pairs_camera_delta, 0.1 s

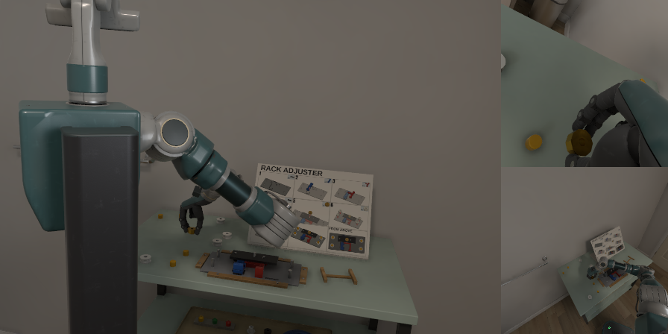R -196 206 1397, -6 97 24, -85 -17 49, 23, tips 15 23 125, 23 61 125, 7 61 125, -10 41 61, -21 40 54. Base. Camera 1478, 7 -97 -23

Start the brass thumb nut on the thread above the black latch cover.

position x=+54 y=+7 z=-16 rotation rx=+0.6 ry=-18.5 rz=-4.6 grip=-15 thumb thumb_x=+1 thumb_y=+6 thumb_z=-1 index index_x=-1 index_y=-4 index_z=-1 middle middle_x=+0 middle_y=-3 middle_z=-2 ring ring_x=+0 ring_y=+1 ring_z=-1 little little_x=+0 little_y=+0 little_z=-1 | base forward=+0 left=+0 turn_left=+0.0
